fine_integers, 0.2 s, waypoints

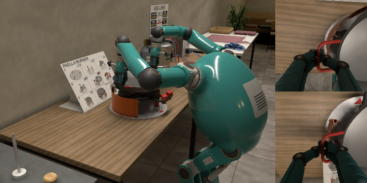R 418 71 188, 6 1 -100, -26 97 -1, 0, tips 0 -1 142, 12 0 144, -12 1 144. L 326 446 183, 6 0 -100, 24 -97 2, 0, tips 0 -1 141, 12 -1 144, -12 1 145. Base. Camera -632 1361 650, 64 -69 -34, -73 -68 1
41779,7055,18816,-4069,30551,-22,0,0,-75,14216,1152,27,14391,-1151,79,14393,32574,44611,18345,31086,3830,919,0,0,-96,14138,1151,-137,14411,-1152,58,14463,0,0,0

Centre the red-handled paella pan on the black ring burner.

41670,7015,18718,-3902,30330,55,0,0,2231,12543,1151,-1736,13288,-1151,-1725,13283,32599,44619,18247,31142,3695,1298,41,0,-2189,12616,1151,1662,13360,-1152,2015,13260,4,-2,0
